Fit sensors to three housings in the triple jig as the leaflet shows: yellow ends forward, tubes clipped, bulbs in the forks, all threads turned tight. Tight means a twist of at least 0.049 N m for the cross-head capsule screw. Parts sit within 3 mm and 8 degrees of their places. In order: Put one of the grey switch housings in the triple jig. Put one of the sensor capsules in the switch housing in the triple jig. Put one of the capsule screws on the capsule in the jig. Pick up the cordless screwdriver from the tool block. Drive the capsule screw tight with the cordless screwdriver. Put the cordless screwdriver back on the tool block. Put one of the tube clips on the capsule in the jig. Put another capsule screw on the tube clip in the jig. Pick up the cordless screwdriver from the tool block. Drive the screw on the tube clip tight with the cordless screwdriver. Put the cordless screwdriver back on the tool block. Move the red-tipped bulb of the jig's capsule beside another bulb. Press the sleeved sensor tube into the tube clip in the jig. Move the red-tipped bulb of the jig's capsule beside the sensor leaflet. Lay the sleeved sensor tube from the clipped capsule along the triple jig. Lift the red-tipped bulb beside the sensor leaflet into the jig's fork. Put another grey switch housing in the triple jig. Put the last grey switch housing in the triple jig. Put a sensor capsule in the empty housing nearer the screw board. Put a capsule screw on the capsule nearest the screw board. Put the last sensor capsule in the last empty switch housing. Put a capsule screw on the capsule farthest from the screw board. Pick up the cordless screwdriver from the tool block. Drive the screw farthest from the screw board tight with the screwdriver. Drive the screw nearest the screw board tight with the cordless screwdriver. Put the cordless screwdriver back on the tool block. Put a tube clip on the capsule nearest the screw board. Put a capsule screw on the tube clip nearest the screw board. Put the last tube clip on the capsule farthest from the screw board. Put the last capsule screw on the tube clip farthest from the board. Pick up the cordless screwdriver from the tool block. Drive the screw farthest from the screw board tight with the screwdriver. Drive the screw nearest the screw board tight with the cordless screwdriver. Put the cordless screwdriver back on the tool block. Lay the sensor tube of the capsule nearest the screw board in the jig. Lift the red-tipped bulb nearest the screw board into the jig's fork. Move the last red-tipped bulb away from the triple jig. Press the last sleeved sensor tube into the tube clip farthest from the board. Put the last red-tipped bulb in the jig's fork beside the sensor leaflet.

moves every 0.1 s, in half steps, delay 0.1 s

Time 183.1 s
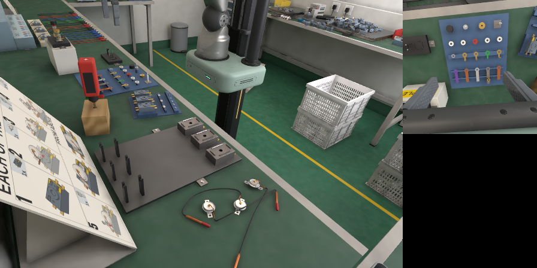C536 R418564516500600500557500418110e499466527

hold
B500504500
B500513500
B500525500
B500537500
B500547500
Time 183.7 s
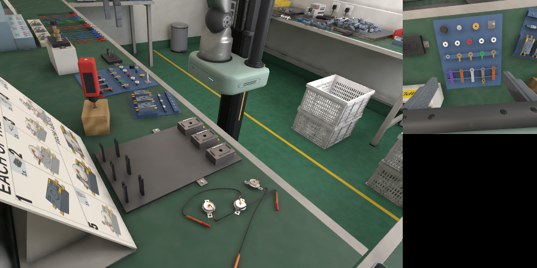C536 R422564510500600500557500418110e502466523

B500555500
B499560500
B499562500
B500562501
B500559501
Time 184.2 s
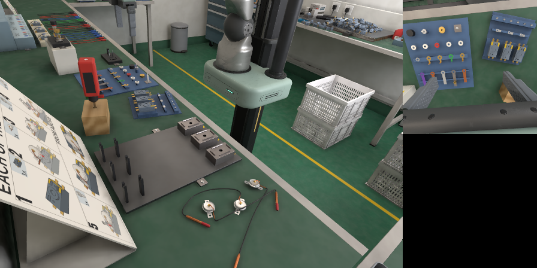C536 R441564484500600500557500418110e519466498

B500553500
B500545500
B500536500
B500525500
B500512500
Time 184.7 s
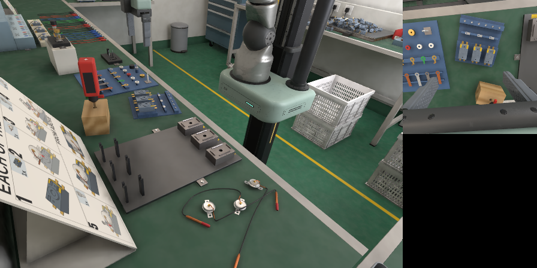C536 R456564462500600500557500418110e535466475

hold
hold
hold
hold
hold
R502494493500502500500
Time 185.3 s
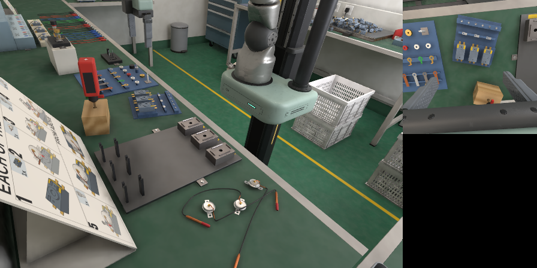C536 R456564461500600500557500418110e537466473

R503496485500506500500
R505530475500510500500
R507572465500514500500
R508592460500516500500
R508592460500516500460
